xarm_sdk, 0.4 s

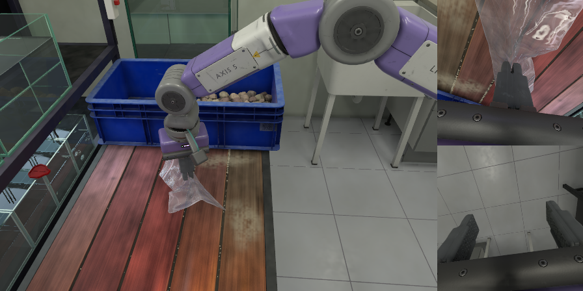R 424 71 980, 0 0 -100, 0 100 0, 94. L 152 731 914, 10 3 -99, -32 95 -1, 2. Camera -376 604 1415, 78 8 -62, 8 -100 -2
right.set_servo_cartesian([423.6, 71.1, 979.9, 180.0, 0.0, -180.0])
right.set_gripper_position(850)
left.set_servo_cartesian([151.6, 731.1, 913.6, -179.7, 5.9, -161.5])
left.set_gripper_position(16)

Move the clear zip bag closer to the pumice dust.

right.set_servo_cartesian([423.6, 71.3, 979.9, 180.0, 0.0, -180.0])
left.set_servo_cartesian([219.3, 679.7, 897.7, -179.9, 6.0, -170.1])
left.set_gripper_position(0)
